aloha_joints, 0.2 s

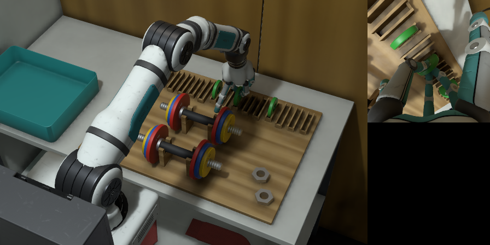R joints 5 60 68 2 40 84, 780 -61 82, 21 0 -98, 0 -100 0, 7, tips 0 -11 145, 106 -35 135, 6 10 146, -6 10 146, -104 -34 137. Torso joints 737. Base. Camera -482 -537 1354, 60 33 -73, 45 -89 -3
[0.094, 1.047, 1.184, 0.035, 0.701, 1.458, 0.04, 0.000, -0.011, 0.145, 0.106, -0.035, 0.135, 0.006, 0.010, 0.146, -0.006, 0.010, 0.146, -0.104, -0.034, 0.137, 0.737, 0.000, 0.000, 0.000]

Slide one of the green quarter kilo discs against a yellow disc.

[0.094, 1.001, 1.196, 0.034, 0.734, 1.458, 0.07, 0.000, 0.014, 0.125, 0.100, -0.033, 0.139, -0.007, -0.011, 0.128, 0.008, -0.011, 0.128, -0.098, -0.032, 0.141, 0.737, 0.000, 0.000, 0.000]
